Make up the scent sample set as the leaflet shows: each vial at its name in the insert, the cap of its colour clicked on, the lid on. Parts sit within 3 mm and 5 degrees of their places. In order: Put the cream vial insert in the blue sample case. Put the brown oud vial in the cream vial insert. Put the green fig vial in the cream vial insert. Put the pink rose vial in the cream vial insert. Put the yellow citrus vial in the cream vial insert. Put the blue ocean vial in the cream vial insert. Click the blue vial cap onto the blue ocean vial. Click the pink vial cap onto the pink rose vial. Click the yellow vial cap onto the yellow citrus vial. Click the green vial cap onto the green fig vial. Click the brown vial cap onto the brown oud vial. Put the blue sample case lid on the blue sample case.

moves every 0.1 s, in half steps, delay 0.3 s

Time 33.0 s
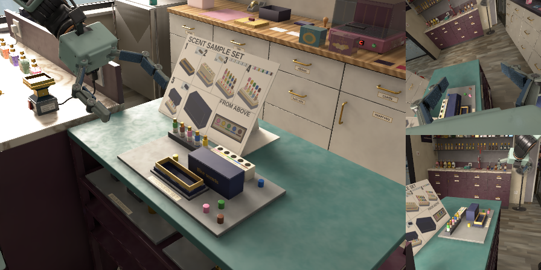C530 R472577420570549448436511424138e390489396

hold
R501500502
R503498508
R507496517500502500500
R513494530501504502500
R519494542501504502500
R524498554502504503500e507514553
R530504565502504503500e516520559
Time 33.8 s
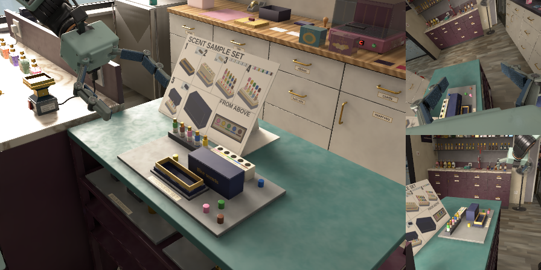C530 R473577423569549447435511425138e390490400

R535512573505504507500e522526567
R540522584504502509500e529532575
R547534589506502513500e539538578
R554552589509500516500e552548576
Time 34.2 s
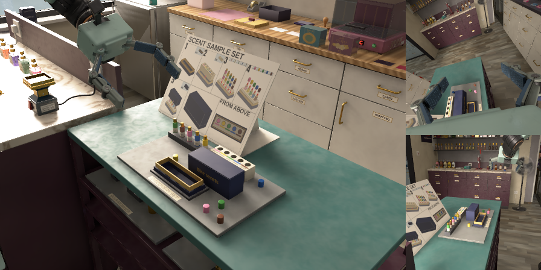C530 R479577435566552445432510427138e392494414

R558566589510500518500e562554569
R559578586512500521500e573560561
R561588582516498523500e581564551
R564594572519498524500e586568538
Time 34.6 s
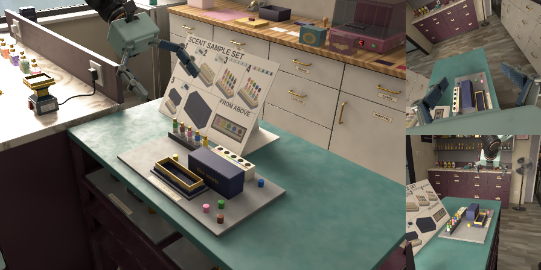C530 R489586454558561446429506430138e403505431

R563596561521500524500e589570527
R561594553521500524500e588568515
R557588544523500523500
R554582533524502520500
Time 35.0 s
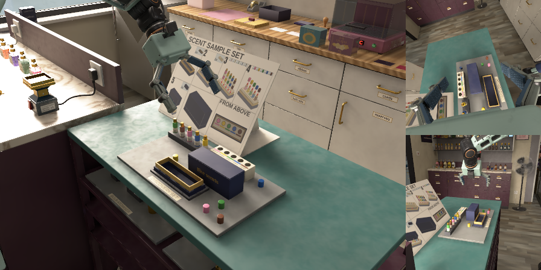C530 R502605471546575452428500431138e422521442

R550570524524502517500
R544558518522502514500
R536546514520502511500
R527534508515502507500
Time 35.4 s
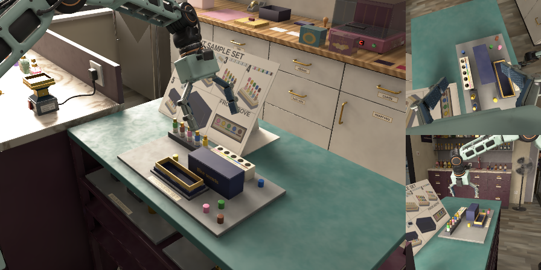C530 R514624479530588463426498433138e439536442

R518520505511502505500
R508508502
R503502501
hold
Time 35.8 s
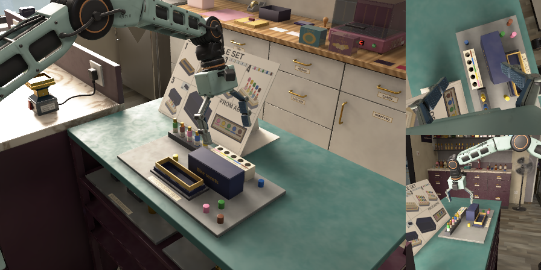C530 R521633482522594474425499434138e447543440

hold
hold
R500500500500500500460
R500500500500500500460
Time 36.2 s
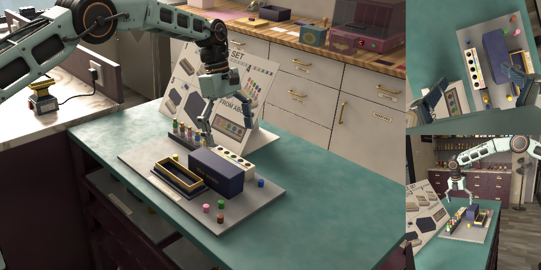C530 R522634482522594475425500434138e447543440

R500500500500500500460
R500500500500500500460
R500500500500500500460
R500500500500500500460
R500500500500500500461
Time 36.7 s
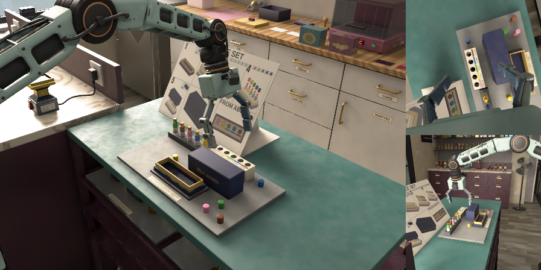C530 R522634482522594475425500434112e447543440

hold
hold
hold
R502508499
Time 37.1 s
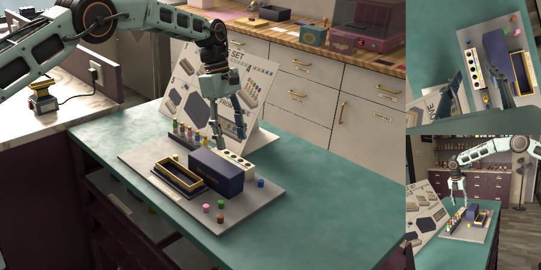C530 R522634482522594475425500434054e447543440

R501522497
R501534494
R501542494
R501540497
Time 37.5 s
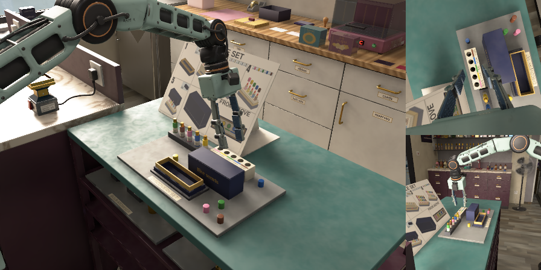C530 R522635482522594475425500434052e447544440

R500534500
R500522500
R500510500
hold
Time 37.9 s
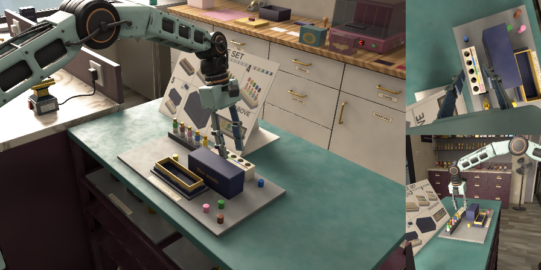C530 R522643481522594475425500434052e448547441

hold
R500500500500500500485
hold
hold
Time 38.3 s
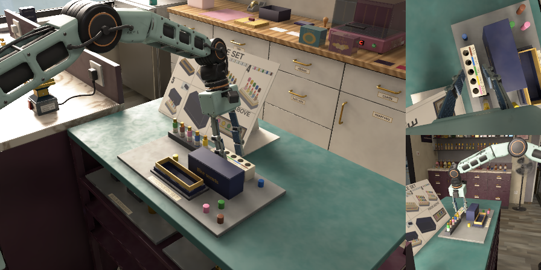C530 R522646481522594475425500434052e448548441

hold
R500498500
R500482500
R500458500500500500497
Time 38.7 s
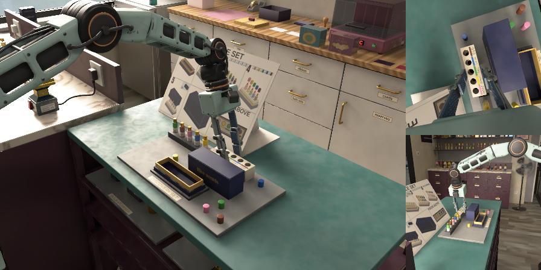C530 R522645481522594475425500434039e448548441

R494430499
R487412495
R461416485
R434436475
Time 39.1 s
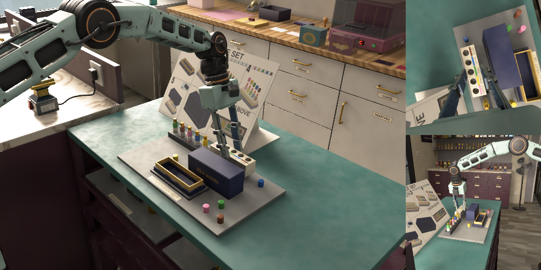C530 R522637481522594475425500434039e447543440

R414462467498500501500
R406486462
R402500463
R403504464
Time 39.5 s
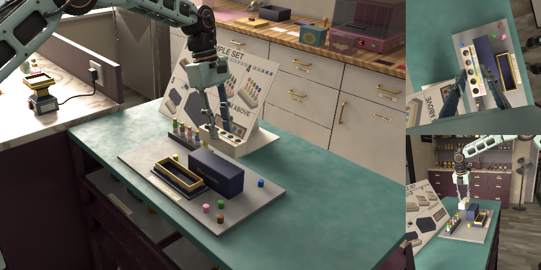C530 R509623476522594476425501434039e438524434

R419526470
R441552477
R469558487
R489546495
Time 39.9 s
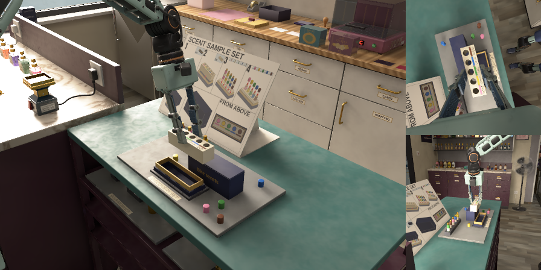C530 R489625468523594476425501434039e427512429

R500526500
hold
hold
hold
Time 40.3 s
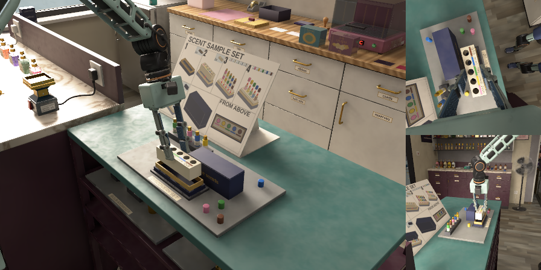C530 R485635466522594475425500434039e427514431

R500500500
R499502498502500496500
R496506498504500492500
R496506498505500489500
R498506497505500489500
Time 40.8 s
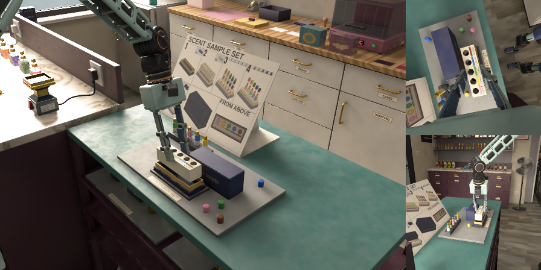C530 R486635467522594475425500434039e427513431

R499506498
R499506498
R497504499
R494502502
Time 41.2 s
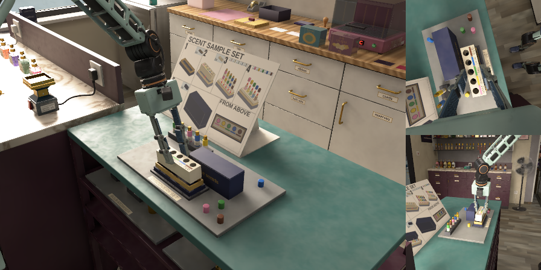C530 R485636466529593479425508434039e423512431

R495502503498500501500
R499506503498500504500
R503508501497500507500
R506510501497500509500
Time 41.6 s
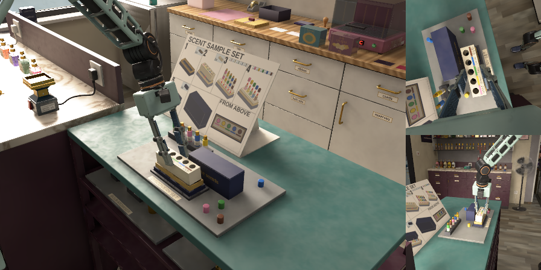C530 R484637466529593479425508434039e423512432

R506510501497500509500
R506510501497500507500
R503510501
R503510501
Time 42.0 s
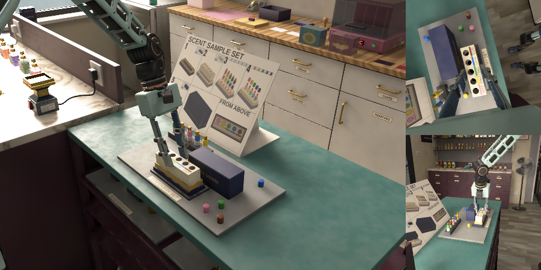C530 R485639466524594476425502434039e427515432

R500510500
R500510500
R500510500
R500510500
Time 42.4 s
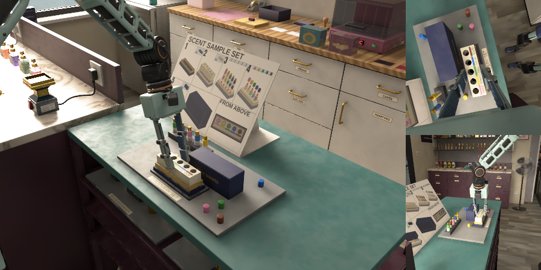C530 R486641467522594475425500434039e429517433

R500510500
R500510500
hold
R500502500
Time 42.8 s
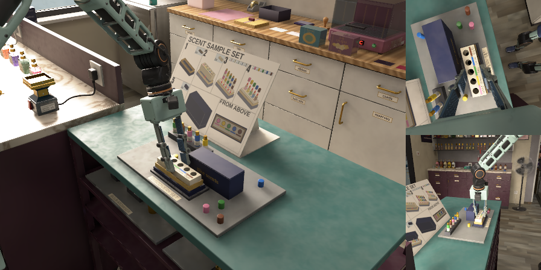C530 R485644467522594475425500434039e429518434

hold
hold
R500502500500500500507
hold
hold
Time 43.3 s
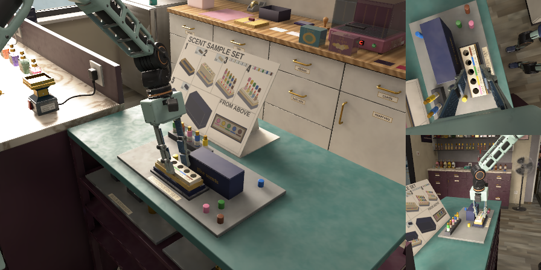C530 R485644467522594475425500434039e429518435

hold
R500488500
R500466500
R501444504503502501500
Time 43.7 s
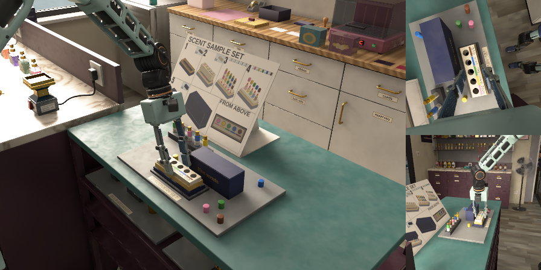C530 R485645467522594475425500434046e429518435

R500426514507506503500
R500430532511510505500
R502456552518518509500
R504482565522524511500
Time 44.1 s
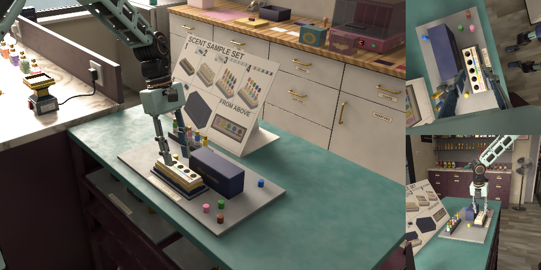C530 R486634468521595477424501435046e427513430

R503496568525526512500
R501498569527526511500
R503498568527524511500
R503500568527524511500
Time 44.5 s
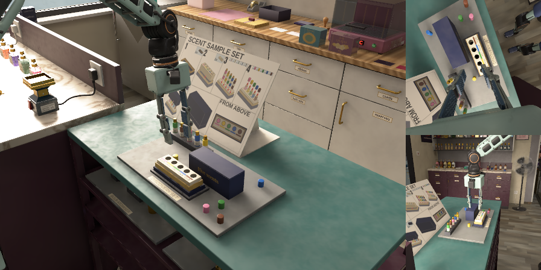C530 R486628481511599490414504449046e431514428

R503500568527524511500
R503500568527526511500
R503502568527524511500
R505508567527524511500
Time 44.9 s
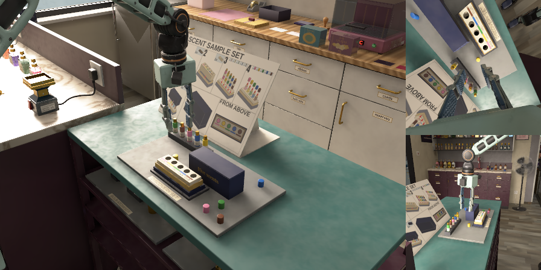C530 R486628495503600507406505467046e436518429

R502516567528524510500
R502524557523522509500
R502530538516514506500
R502528521509508503500
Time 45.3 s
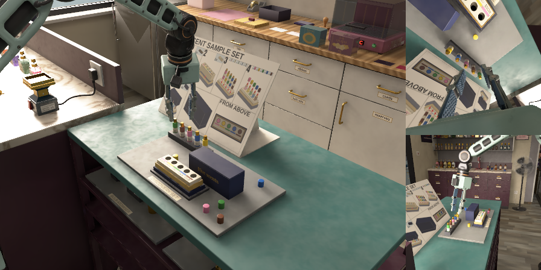C530 R487629510498596527401502485046e440522429

R500514507
R498504501
hold
hold
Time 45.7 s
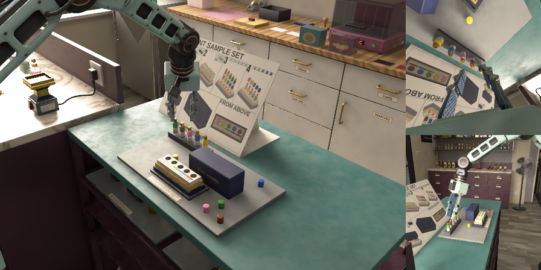C530 R487634516497594534400499493046e443526430

R500512500500500500482
R500524500499500498500
R500532500
R498530501
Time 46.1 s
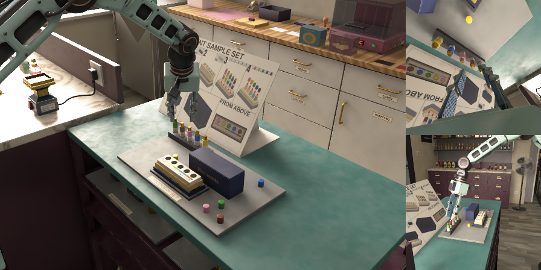C530 R487635516497594534400500493044e443526430

R500528500
R500524500
R500512500
hold
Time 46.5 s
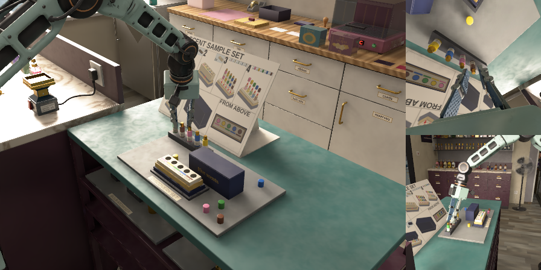C530 R487642516498594534400500493028e445529432

R500500500
hold
R500502500500500500479
hold
hold
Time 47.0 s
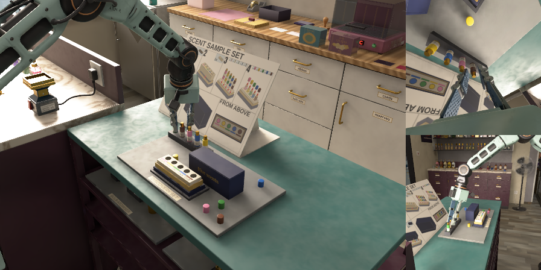C530 R487643516498594534400500493028e445530432

hold
hold
hold
R500496500
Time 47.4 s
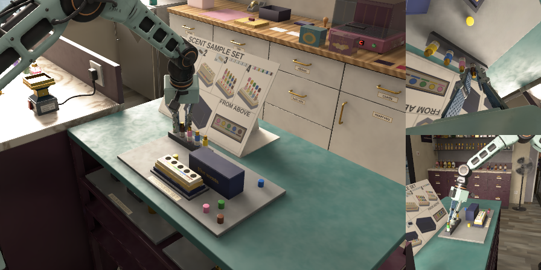C530 R487644516498594534400500493015e445530432

R500476500
R501452497
R501426487
R504416471
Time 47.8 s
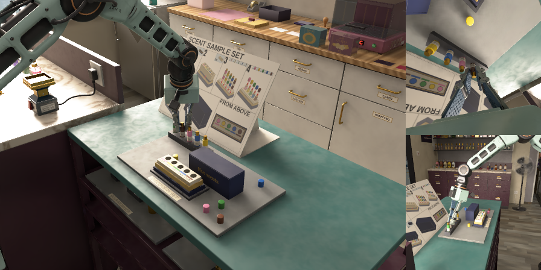C530 R487642516498594534400500493015e444529432

R510432440
R514462411
R519486397
R519496393
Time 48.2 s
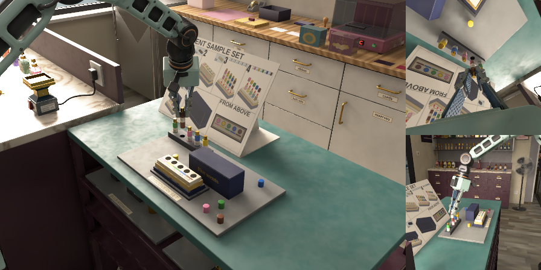C530 R488626509498594534400501493015e441519424

R516500392
R518500391
R519500393
R517502394
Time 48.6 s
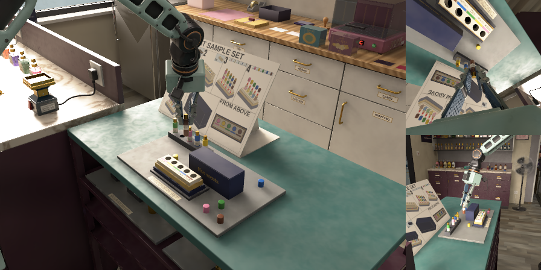C530 R491624486498594534400501493015e441510410

R517510397
R514520408
R511532442
R505536475
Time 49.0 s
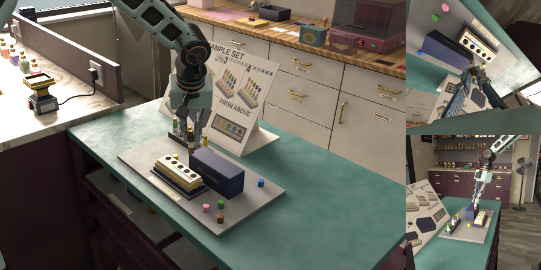C530 R495625463498594534400500493015e441506397

R501524494
hold
hold
hold
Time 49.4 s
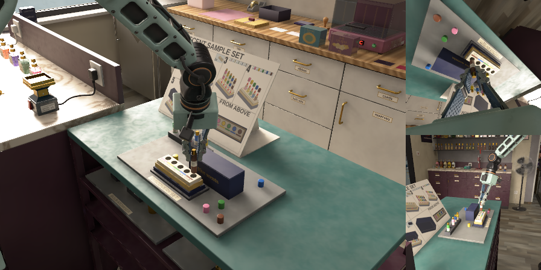C530 R496631455497594534400500492015e444508393

hold
R498502501
R497504502502500499500
R497508502
R498510501
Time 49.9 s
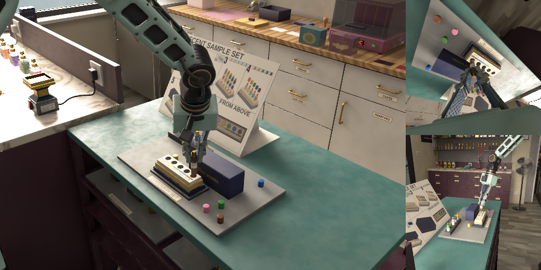C530 R496631455497594534400500493015e444508393

R500512500
R500512500
R500512500
R500512500
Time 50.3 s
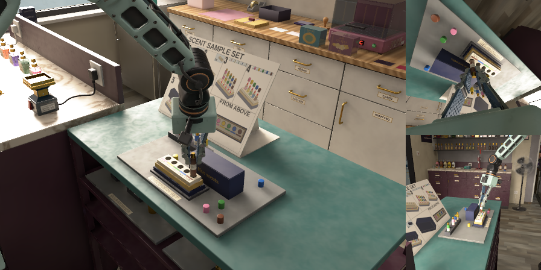C530 R496633456498594535400500493015e445508393

R500512500
R502510499
R502510499
R500510500
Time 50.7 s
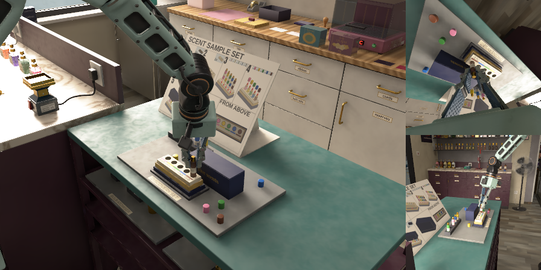C530 R496636456498594535400500492015e446510393

R500512500
R500512500
R500512500e501504509
R500510500
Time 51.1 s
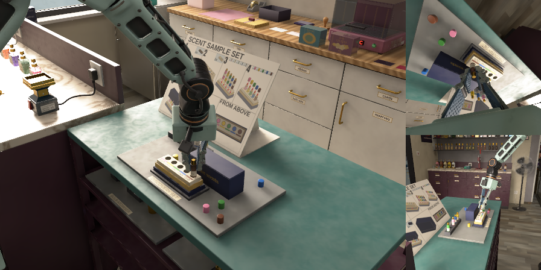C530 R496638455498594535400500492015e448511394

R500510500
R500510500
R500512500
R500510500
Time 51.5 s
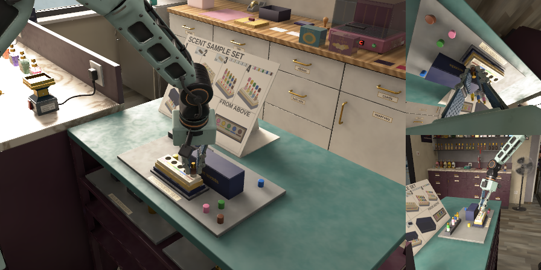C530 R496641455498594535400500492015e448512395

R500506500
R500502500
hold
hold
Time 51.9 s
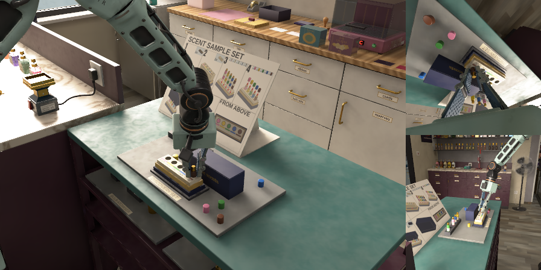C530 R496643455498594535400500492015e450513395

R500502500500500500513
hold
hold
hold
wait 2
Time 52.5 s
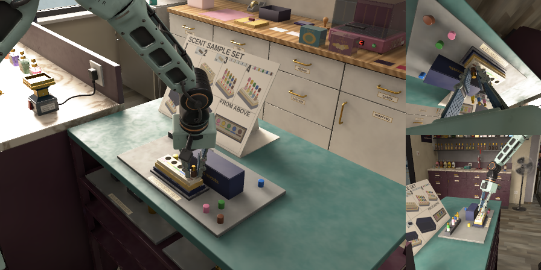C530 R496643455498594535400500493027e450513395

R498490501
R498470501
R496456519500502500500
R490456553500506500500
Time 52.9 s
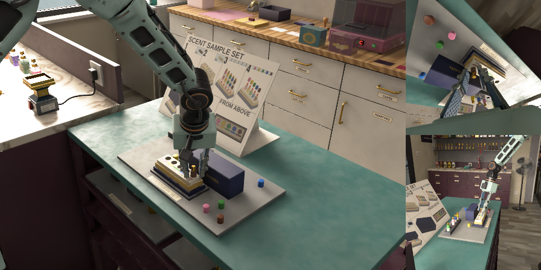C530 R496642455498594535400500492028e449512395

R482470583500510500500
R477484598500510500500
R477494601500510500500
R475500602501512502500
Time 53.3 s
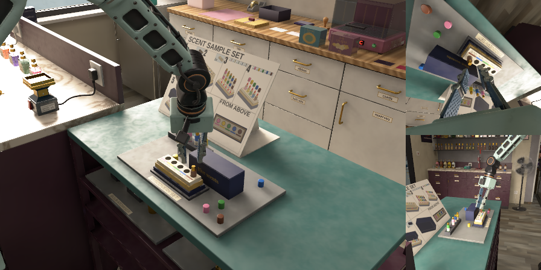C530 R494634465499594535400500497028e444509400

R476500603500512500500
R475500602500512500500
R476500603502512499500
R475500602502512499500
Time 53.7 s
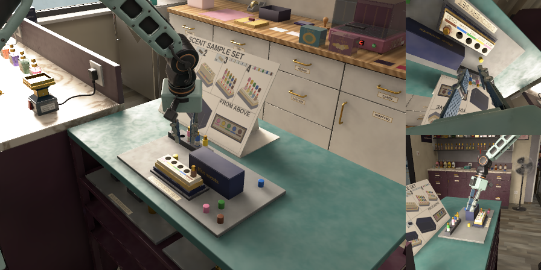C530 R489633487501594534400500505028e440512414

R475500602502512499500
R476504599500512500500
R482508583500510500500
R486510558
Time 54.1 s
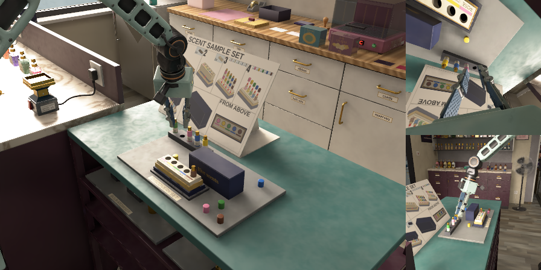C530 R483633509505594534401500514028e436517428

R494508531502502499500
R498504511
hold
hold
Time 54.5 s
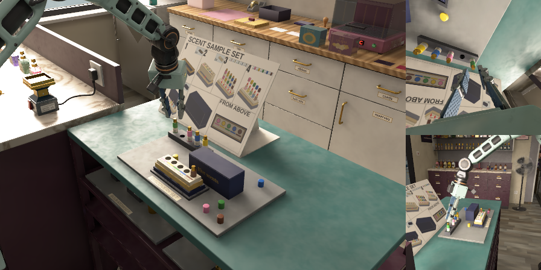C530 R480635523506594533402500519028e433524438

hold
R502510499500502500500
R504522499
R503530501
